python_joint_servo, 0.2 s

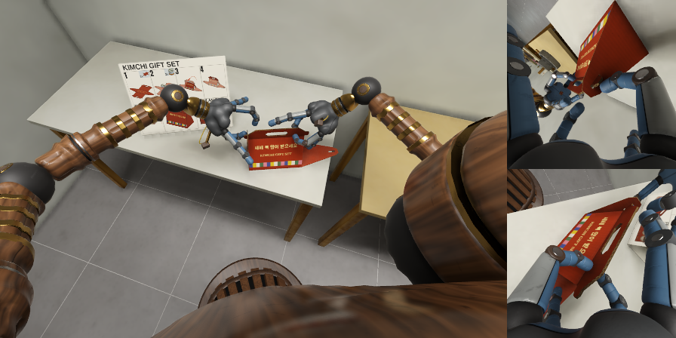R joints 92 54 -95 109 93 -75 27, 565 -330 928, 17 67 -72, 97 -24 0, 0, tips 0 -10 160, 116 0 177, 0 8 159, -116 0 177. L joints 28 64 -94 90 108 -49 -59, 616 -181 964, -20 -79 -58, 13 56 -82, 48, tips 0 34 163, 144 0 159, 0 -33 163, -145 0 159. Torso joints 394. Base. Camera 99 -23 1622, 47 -15 -87, -31 -95 0
right.servo_j([1.606, 0.950, -1.663, 1.904, 1.620, -1.302, 0.473])
right.gripper.move(0.000)
right.move_thumb(0.000, -0.010, 0.160)
right.move_index(0.116, 0.000, 0.177)
right.move_middle(0.000, 0.008, 0.159)
right.move_ring(-0.116, 0.000, 0.177)
left.servo_j([0.497, 1.109, -1.634, 1.575, 1.885, -0.863, -1.027])
left.gripper.move(0.048)
left.move_thumb(0.000, 0.034, 0.163)
left.move_index(0.144, 0.000, 0.159)
left.move_middle(0.000, -0.033, 0.163)
left.move_ring(-0.145, 0.000, 0.159)
torso.move(0.394)
base.move(0.000, 0.000, 0.000)

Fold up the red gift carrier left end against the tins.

right.servo_j([1.599, 0.951, -1.664, 1.902, 1.619, -1.303, 0.475])
right.move_thumb(0.000, -0.012, 0.160)
right.move_index(0.115, 0.000, 0.177)
right.move_middle(0.000, 0.010, 0.159)
right.move_ring(-0.115, 0.000, 0.177)
left.servo_j([0.500, 1.105, -1.631, 1.573, 1.889, -0.867, -1.034])
left.gripper.move(0.047)
left.move_thumb(0.000, 0.033, 0.163)
left.move_index(0.147, 0.000, 0.156)
left.move_middle(0.000, -0.034, 0.163)
left.move_ring(-0.146, 0.000, 0.158)
